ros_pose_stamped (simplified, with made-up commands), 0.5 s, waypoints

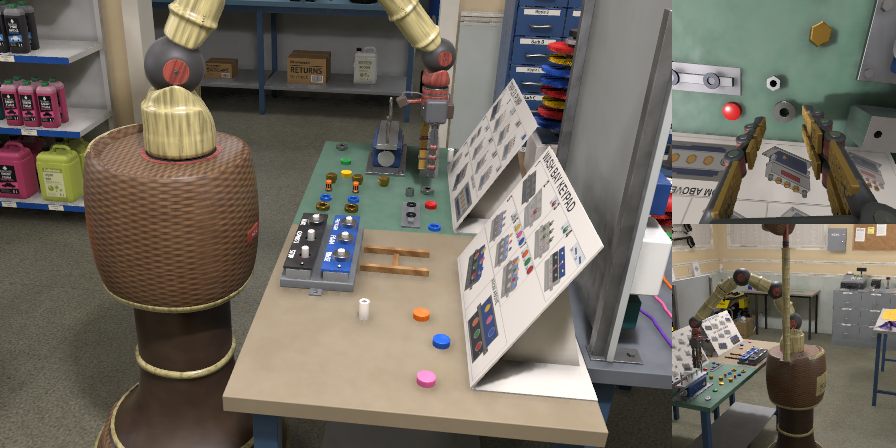R 565 307 899, 0 0 -100, -28 96 0, 47. Base. Camera 736 -1305 1498, -22 87 -43, 97 26 2
pose: {position: {x: 0.5652, y: 0.3069, z: 0.8985}, orientation: {x: 0.139, y: -0.990, z: 0.002, w: 0.001}}
gripper: {position: 0.0471}
base: {forward: 0.0000, left: 0.0000, turn_left: 0.000}

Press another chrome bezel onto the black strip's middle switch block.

pose: {position: {x: 0.5668, y: 0.3084, z: 0.8631}, orientation: {x: 0.130, y: -0.992, z: -0.002, w: 0.001}}
base: {forward: 0.0003, left: 0.0000, turn_left: 0.000}
